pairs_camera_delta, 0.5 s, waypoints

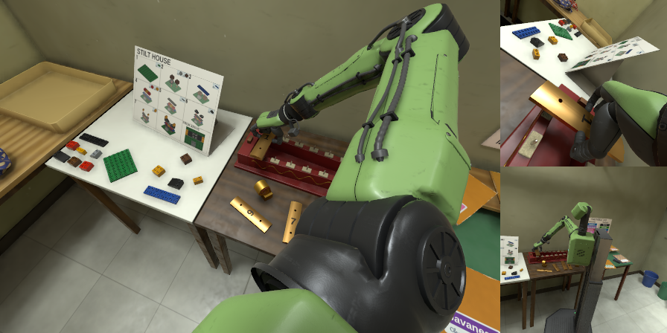R 60 -94 799, 4 53 85, -90 -35 26, 23, tips 18 21 107, 19 73 109, 6 45 63, -10 43 56. Base. Head -46 53. Camera 682, 0 -60 -80

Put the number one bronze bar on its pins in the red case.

position x=-2 y=-4 z=-1 rotation rx=+1.1 ry=-0.6 rz=-1.5 grip=-15 thumb thumb_x=+2 thumb_y=+22 thumb_z=-9 index index_x=+2 index_y=-21 index_z=-11 middle middle_x=+0 middle_y=+0 middle_z=+0 ring ring_x=+0 ring_y=-1 ring_z=+1 | base forward=+0 left=+0 turn_left=+0.0
